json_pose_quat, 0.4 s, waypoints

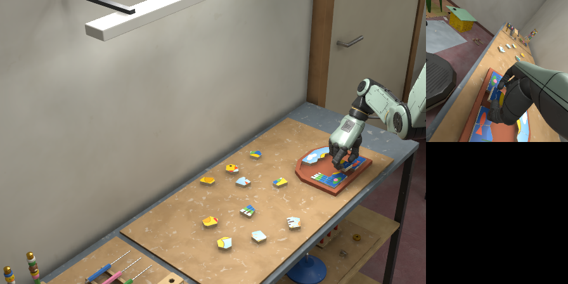R 454 -199 54, 1 1 -100, 9 100 1, 19, tips 22 29 129, 23 81 131, 8 54 76, -13 52 67. Base. Camera -359 1302 1227, 58 -61 -54, -74 -68 -2
{"arm": {"position": [0.454, -0.199, 0.054], "rotation": [0.007, 0.045, 0.999, 0.007], "gripper": 0.019, "thumb": [0.022, 0.029, 0.129], "index": [0.023, 0.081, 0.131], "middle": [0.008, 0.054, 0.076], "ring": [-0.013, 0.052, 0.067]}, "base": [0.000, 0.000, 0.000]}

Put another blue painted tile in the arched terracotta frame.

{"arm": {"position": [0.452, -0.205, 0.051], "rotation": [-0.001, 0.011, 1.000, 0.001], "gripper": 0.004, "thumb": [0.022, 0.034, 0.128], "index": [0.024, 0.075, 0.129]}}
